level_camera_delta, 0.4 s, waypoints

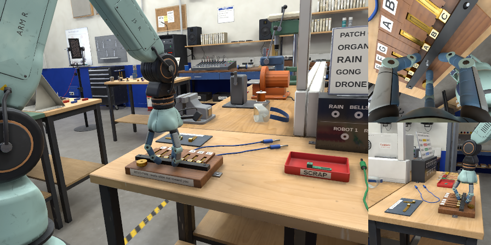R -60 287 712, 2 100 3, -45 4 -89, 42, tips 0 -29 146, 25 15 146, -25 15 147. Base. Camera 332, -2 25 97, 100 6 0

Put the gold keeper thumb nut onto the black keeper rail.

R496478500499463500501t500499501i500500500m500499500 B500500500
